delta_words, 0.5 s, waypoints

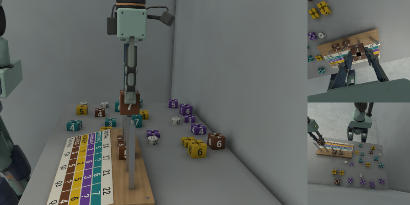R -51 156 636, 0 100 0, 16 0 -99, 43. Base. Camera 1197, 1 27 96, 100 -4 0

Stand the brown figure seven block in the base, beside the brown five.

R down 91 tipaway 0 close 11 B500500500
